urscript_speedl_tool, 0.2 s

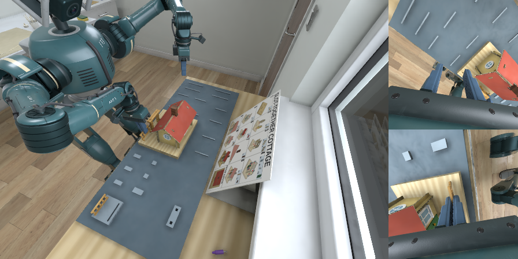R -197 608 504, 23 97 -9, -90 24 36, 3. L -29 448 751, 1 100 -1, 11 -2 -99, 42. Base. Camera 679, 4 76 65, 100 -5 0

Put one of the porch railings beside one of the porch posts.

speedl(in_tool([-0.001, -0.013, 0.000, -0.38, 0.00, 0.00]), a=5) # right
rq_move(255) # right
speedl(in_tool([0.000, 0.000, 0.000, 0.00, 0.00, 0.00]), a=5) # left
rq_move(158) # left
set_base([0.000, 0.000, 0.00])
